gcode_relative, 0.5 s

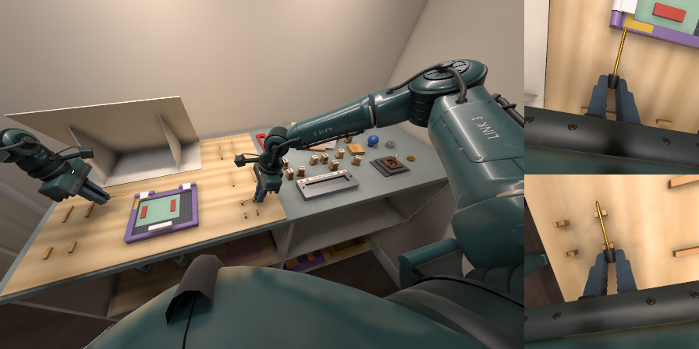R 445 -110 886, -1 25 -97, 100 1 -1, 13. L 547 351 919, 0 -25 -97, -100 0 0, 12. Base. Camera 107 -22 1342, 68 -20 -71, -28 -96 0

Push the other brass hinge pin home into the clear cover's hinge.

T1 G91 G1 X17.0 Y19.9 Z33.2 A0.0 B0.0 C0.0 S0.3
T2 G91 G1 X0.0 Y0.0 Z0.0 A0.0 B0.0 C0.0 S0.0
